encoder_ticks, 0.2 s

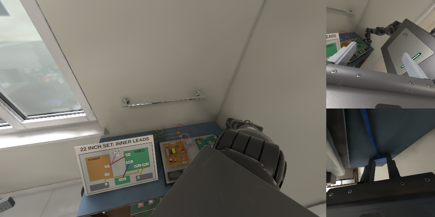R joints -13 60 -1 31 -82 -37 39, -22 -737 16, -66 3 -75, -5 -100 0, 27. L joints 40 52 -15 140 -44 37 -66, 309 128 534, -26 -96 -7, -90 21 38, 110. Torso joints 855. Base. Head -46 38. Camera 111 -62 784, 55 -57 -61, -72 -70 0
1901,2733,2040,2405,1114,1623,2491,27,2508,2641,1873,3646,1553,2474,1297,110,855,0,0,2048,1527,2479

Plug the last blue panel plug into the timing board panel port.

1895,2718,2108,2394,1112,1563,2463,0,2507,2641,1873,3645,1552,2474,1295,110,856,0,0,2048,1528,2479
